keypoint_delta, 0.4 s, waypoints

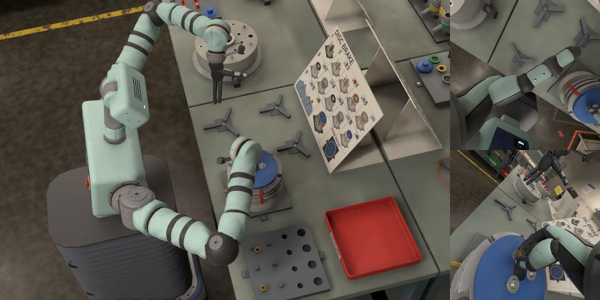R -35 1514 1071, 0 100 -1, 14 1 99, 11, tips 12 28 104, 17 52 105, 4 50 104. L -121 1433 1276, 0 41 -91, 19 -89 -41, 71, tips 101 -4 42, 19 -89 104, 4 -85 108. Base. Camera 2545, -6 80 59, 100 7 0

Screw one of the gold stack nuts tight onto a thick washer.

R498501500498500512504500489t505512496i500492497m500497499 L501500500500496497498504501t500500500i500499500m500499499 B500500500
